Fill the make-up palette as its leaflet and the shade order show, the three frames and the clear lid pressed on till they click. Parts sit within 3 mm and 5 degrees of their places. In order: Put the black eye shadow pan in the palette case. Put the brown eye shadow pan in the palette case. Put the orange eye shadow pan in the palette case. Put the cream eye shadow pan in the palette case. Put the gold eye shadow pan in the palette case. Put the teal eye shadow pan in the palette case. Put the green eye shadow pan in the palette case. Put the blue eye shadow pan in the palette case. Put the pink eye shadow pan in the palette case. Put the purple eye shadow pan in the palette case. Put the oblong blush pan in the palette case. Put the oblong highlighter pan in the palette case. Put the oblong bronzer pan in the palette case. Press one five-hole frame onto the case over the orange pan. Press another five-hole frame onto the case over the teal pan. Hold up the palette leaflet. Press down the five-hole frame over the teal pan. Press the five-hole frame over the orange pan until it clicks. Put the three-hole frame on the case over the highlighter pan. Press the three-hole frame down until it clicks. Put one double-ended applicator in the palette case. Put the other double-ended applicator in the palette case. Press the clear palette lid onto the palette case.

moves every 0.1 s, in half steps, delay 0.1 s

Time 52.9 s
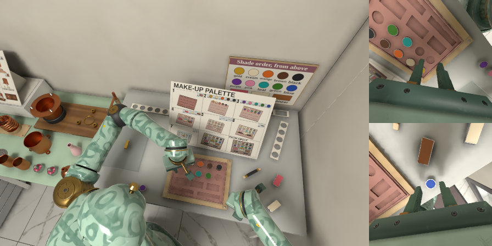C559 R539732288507599510583500444040e565673217 L483720325500600500404500471029e424677367

R501526502
R500514500
hold
hold
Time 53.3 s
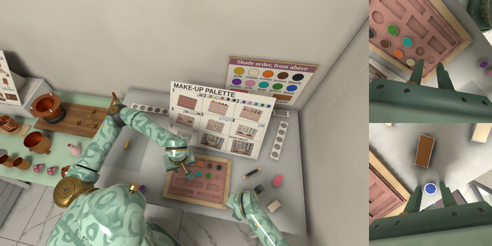C559 R539736289507599510583500444040e566675218 L483720325500600500404500471029e424677367

R498498501500500500476
hold
hold
hold
R499496498
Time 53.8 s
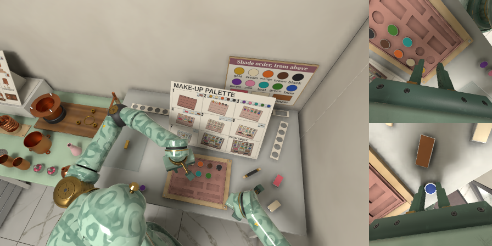C559 R539736289507599510583500444024e566675218 L483720325500600500404500471029e424677367

R499484498502498499500
R497468502502496499500
R485450520500490500500
R471440541498480501500
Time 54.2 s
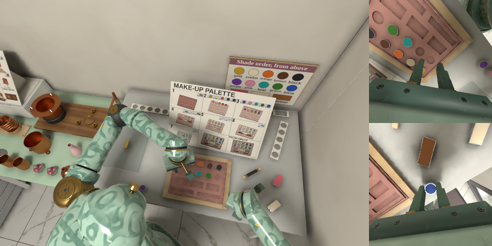C559 R539732290507599510584500446024e565674218 L483720325500600500404500471029e424677367

R457456568498474501500
R450478588500472500500
R449494594503472500500
R451504590503474500500
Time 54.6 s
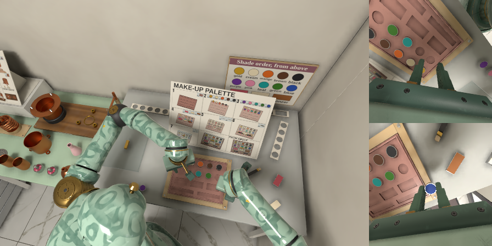C559 R529724306505599510593499463024e563667234 L483720325500600500404500471029e424677367

R460514572503478500500
R472522555503482500500
R483524534503488500500
R494520515503494500500
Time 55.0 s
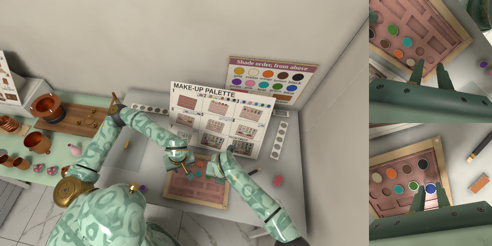C559 R521727320503599511598500478024e558667251 L483720325500600500404500471029e424677367

R498512504500498500500
hold
hold
hold
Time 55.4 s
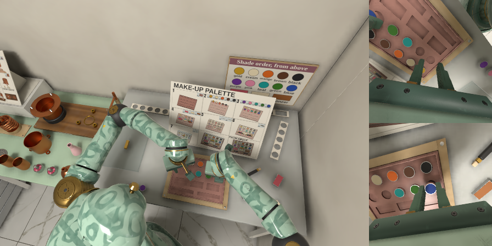C559 R521729322502599512598500480024e557669253 L483720325500600500404500471029e424677367

R500504497
R500510497
R499512498
R499512498
R499510498
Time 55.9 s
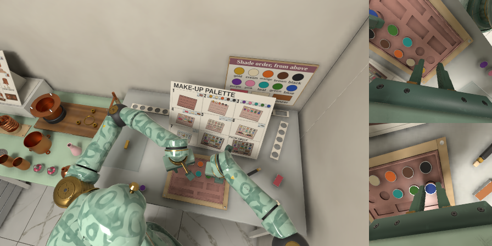C559 R521731321502599512598500480024e557670253 L483720325500600500404500471029e424677367

R500506500
R500502500
R499500498500500500510
R499500498500500500505
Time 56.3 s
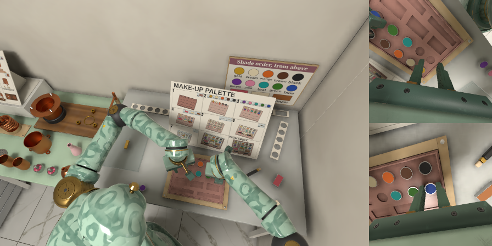C559 R521733321502599512598500480024e558671253 L483720325500600500404500471029e424677367

hold
hold
L498498501500500500511
L497494512
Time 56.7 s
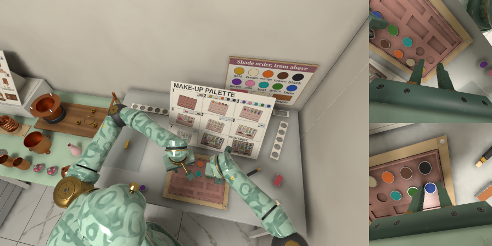C559 R521733321502599512598500480029e558671253 L483720325500600500404500471029e424677367

R499496498 L495488529
R499484498 L493480552
R492468499500502500500 L490472574
R466456502498508501500 L488468588
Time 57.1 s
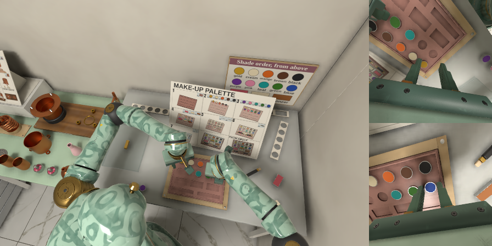C559 R521731321502599512598500479029e557669253 L482716334500600500404500471040e417674369

R435452505496514501511 L489464596
R409466511494516499500 L489464596
R393484516494518502500 L487468590
R390494519494518502500 L489474573
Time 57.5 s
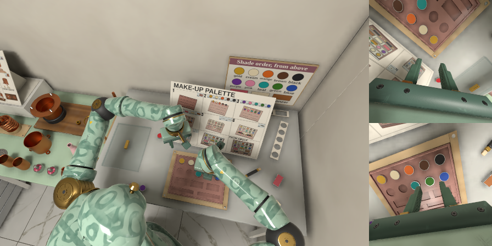C559 R508723323503600509596500471040e552665261 L480710353500600500404500471040e410669370

R390498519494518502500 L493478559
R390498519495518504500 L495484539
R388500517495518504500 L496488524
R393500516497516502500 L497494510
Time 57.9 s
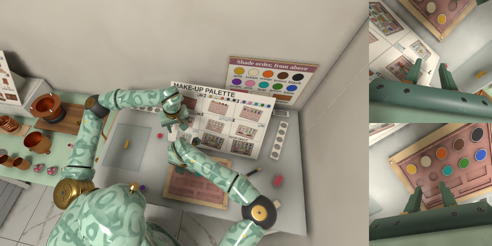C559 R481723327502600503590499456040e533664281 L478705367500600500404500471040e406665370

R398500517497516502500
R414500514498514504500
R432498513498510504500
R453498509500506503500
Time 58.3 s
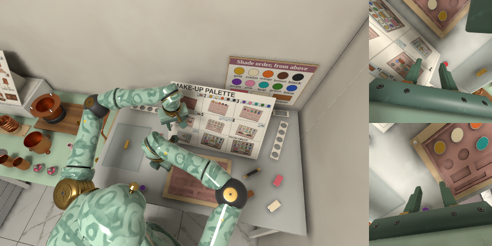C559 R460723331501600500584499446040e518665290 L478705367500600500404500471040e406665370

R471500505501504502500
R486500501501502502500
hold
L500498500
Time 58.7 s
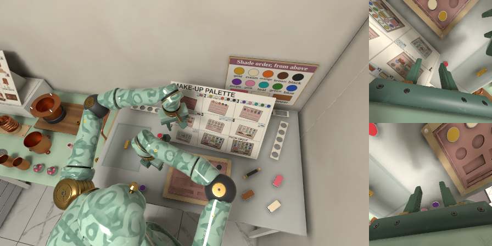C559 R455723332500600500583500444040e515665291 L478705367500600500404500471040e406665370

hold
B500500501
B496497510
B489492526
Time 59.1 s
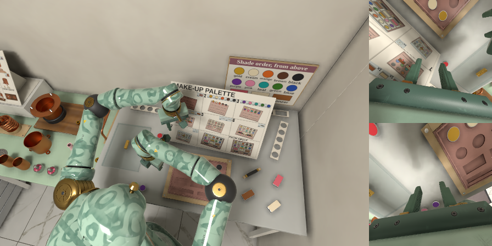C559 R455723332500600500583500444040e515665291 L478705368500600500404500471040e406665370

B483486542
B478482554
B476480560
B477477564
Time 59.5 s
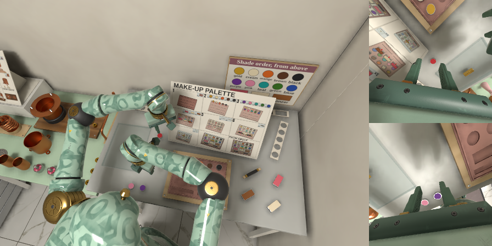C559 R444723326500600500589500454040e508665292 L463705365500600500408500460040e391664358

B479479558
B481486544
B487493526
R497504497 B495497512
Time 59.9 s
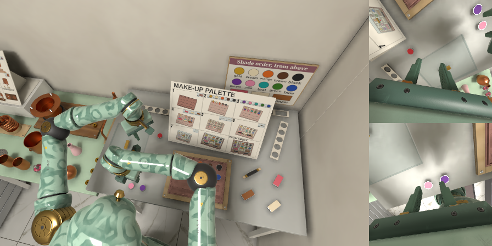C559 R430722316500600501595501470040e498663293 L442704357500600501416500445040e368663337

L502504495
hold
hold
hold
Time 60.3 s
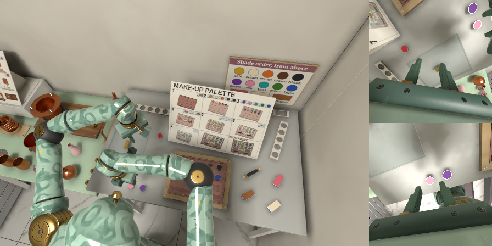C559 R428722315500600500596500472040e496663293 L439704356500600500418500443040e365663335

hold
L502502493
hold
hold
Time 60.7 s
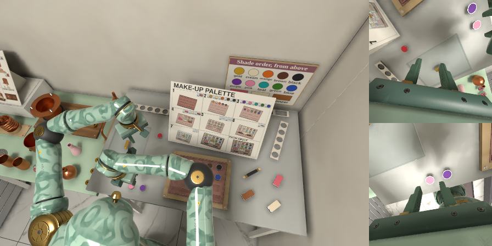C559 R428722315500600500596500472040e496663293 L439705355500600500418500443040e365663335

hold
R500518496 L498502494500500500500
R500536494
R495552493
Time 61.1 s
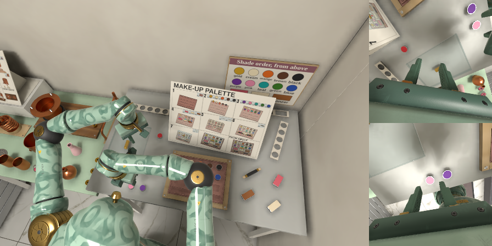C559 R428724315500600500596501472040e496664293 L438705355499600501418500443040e365663335

R493560492
R495550493
R498532494
R499516496
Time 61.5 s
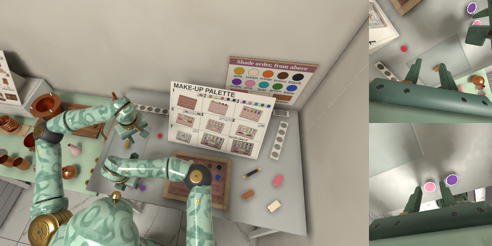C559 R427736314500600500596500472040e496671295 L438705355499600501418500443040e365663335

R499504496499500498476
hold
hold
hold
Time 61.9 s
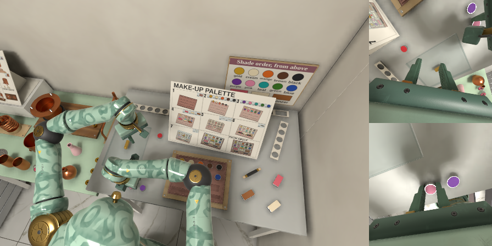C559 R427737314500600500596500472024e495671295 L438705355499600501418500443040e365663335

R499498496 L498500494
R499484496 L489500498
R501468497 L477502500
R522448500500498500500 L463502504
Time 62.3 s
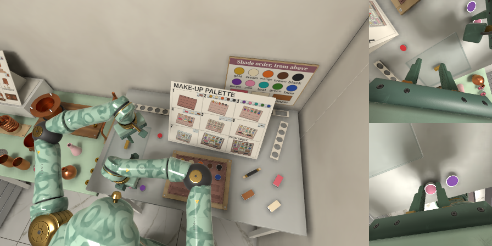C559 R428733314500600500596500472024e496669294 L436705356499600501418500443040e363664334

R549438505500496500500 L457502506
R580454512500496500500 L467502502
R601478517 L480502499
R612494517498496501500e595516481 L490502497
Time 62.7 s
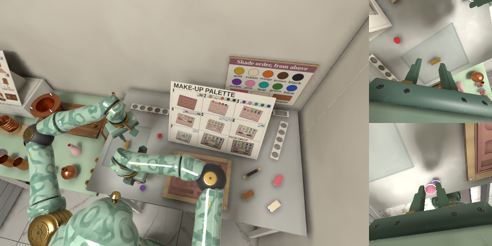C559 R444723318500600501597500474024e511662290 L428705358500600501418500443040e356664332

R614500518e593520475
R614502518499496498500e587518469
R614502518499496498500 L500498496499500498500
R612506517499496498500
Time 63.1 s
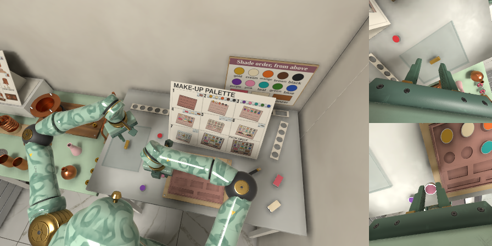C559 R469723323499600501597501477024e531662282 L428705358500600501418500443040e355664332

R603510518
R584520513499498498500
R563528508
R536528504500498500500
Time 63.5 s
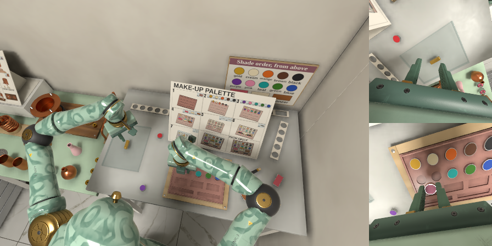C559 R487726327500600500598500479024e541663276 L428705358500600500418500443040e355664332

R515524501500498500500
R501516497
hold
hold
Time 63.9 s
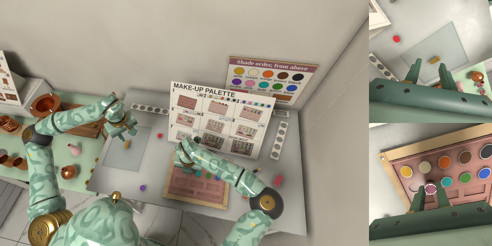C559 R491730327500600500598500480024e544666274 L428705358500600500418500443040e355664332

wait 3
R495502493 L501502491
hold
L500502494
hold
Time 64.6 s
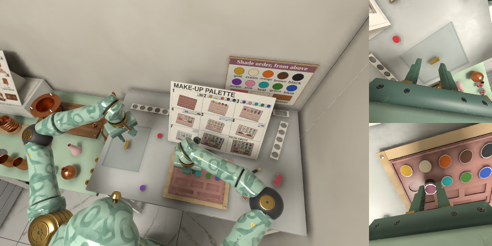C559 R490730327500600500598500480024e544666274 L428705358500600500418500443040e355664332

hold
R497508497
R497514497
R497516497
R497516497
